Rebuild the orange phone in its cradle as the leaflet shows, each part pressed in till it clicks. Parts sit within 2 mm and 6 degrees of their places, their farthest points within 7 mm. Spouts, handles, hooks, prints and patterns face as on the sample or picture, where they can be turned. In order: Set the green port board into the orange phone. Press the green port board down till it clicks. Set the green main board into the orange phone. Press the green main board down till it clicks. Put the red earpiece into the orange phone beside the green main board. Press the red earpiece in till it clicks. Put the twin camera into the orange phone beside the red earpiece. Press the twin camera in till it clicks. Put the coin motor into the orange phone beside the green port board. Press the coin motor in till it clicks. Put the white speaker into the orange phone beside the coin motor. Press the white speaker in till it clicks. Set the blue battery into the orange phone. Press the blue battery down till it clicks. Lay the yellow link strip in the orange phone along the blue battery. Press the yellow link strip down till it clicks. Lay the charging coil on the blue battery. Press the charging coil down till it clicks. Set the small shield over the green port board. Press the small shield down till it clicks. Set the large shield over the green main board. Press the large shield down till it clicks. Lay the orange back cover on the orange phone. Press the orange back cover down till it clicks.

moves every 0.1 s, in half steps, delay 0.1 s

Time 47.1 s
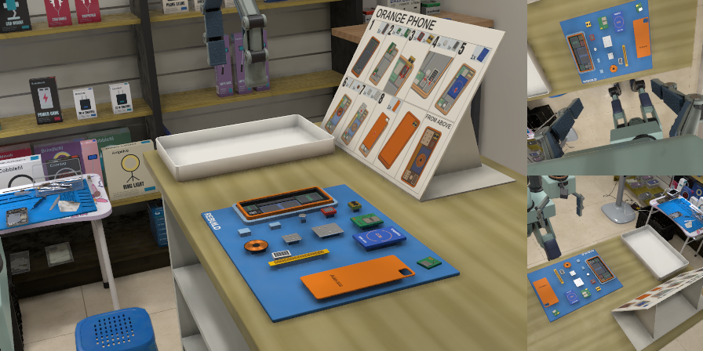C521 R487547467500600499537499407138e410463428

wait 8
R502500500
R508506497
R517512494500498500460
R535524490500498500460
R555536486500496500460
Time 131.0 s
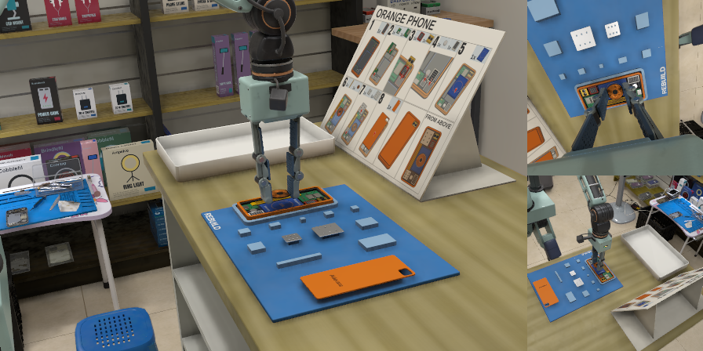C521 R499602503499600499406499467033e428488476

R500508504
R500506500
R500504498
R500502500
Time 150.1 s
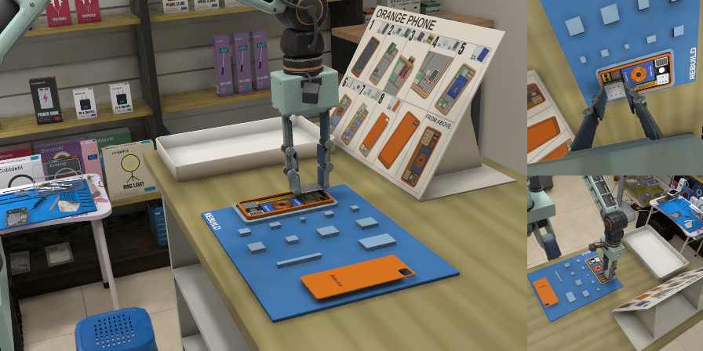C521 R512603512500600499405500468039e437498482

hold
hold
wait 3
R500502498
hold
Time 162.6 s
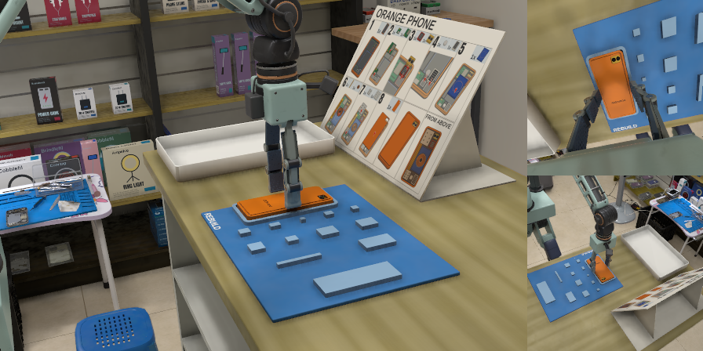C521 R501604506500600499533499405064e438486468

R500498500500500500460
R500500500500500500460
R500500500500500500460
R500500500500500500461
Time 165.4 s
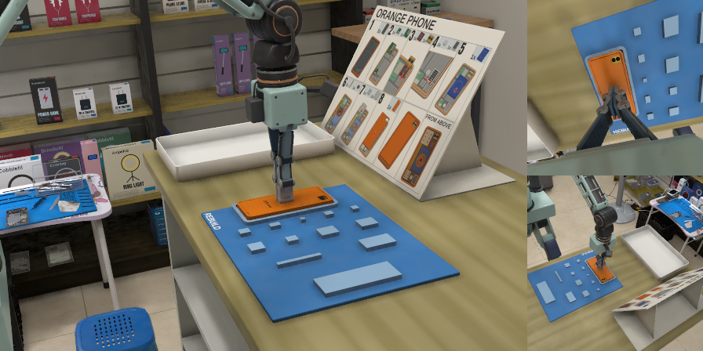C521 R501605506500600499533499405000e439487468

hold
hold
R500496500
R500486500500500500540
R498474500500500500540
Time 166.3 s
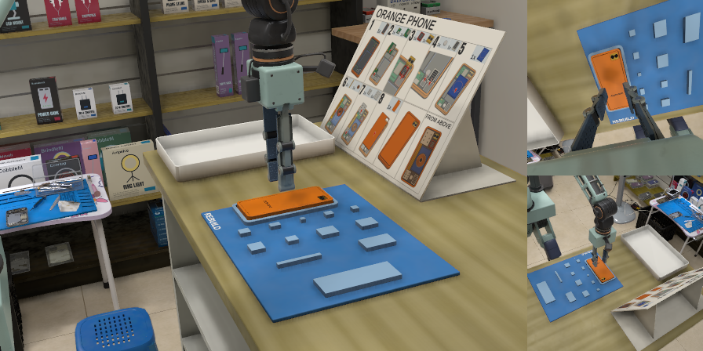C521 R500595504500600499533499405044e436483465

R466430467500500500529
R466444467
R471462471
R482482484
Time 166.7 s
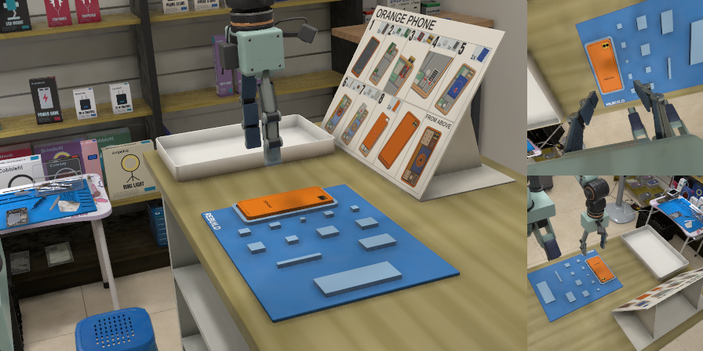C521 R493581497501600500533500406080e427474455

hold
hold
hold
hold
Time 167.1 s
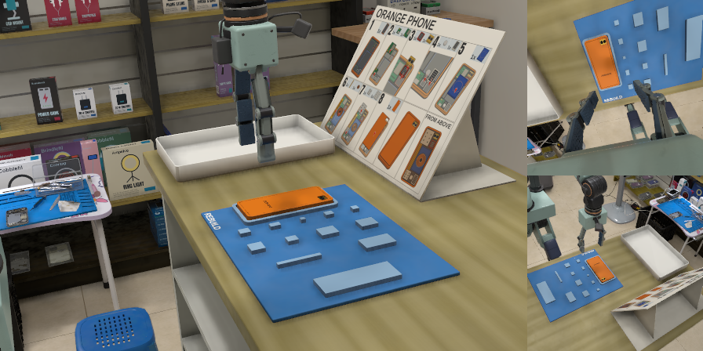C521 R491580496500600499533499406080e425472453

hold
hold
hold
hold
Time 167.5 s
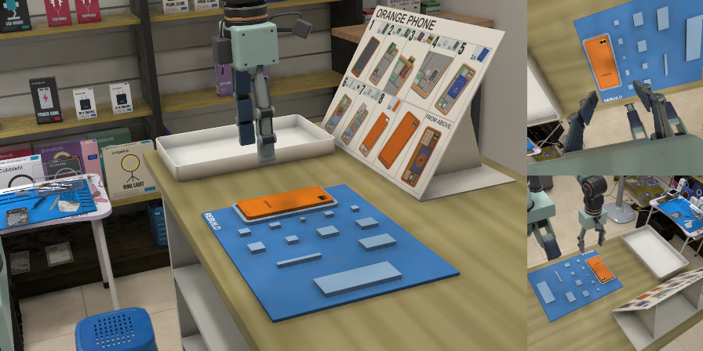C521 R491580496500600499533499405080e425472453

hold
hold
hold
hold
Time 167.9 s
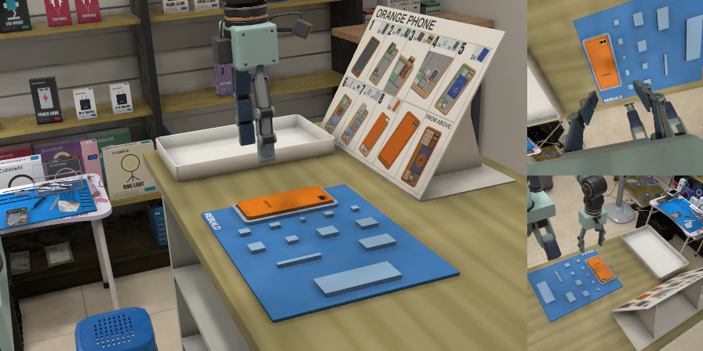C521 R491580496500600499533499405080e425472453

done
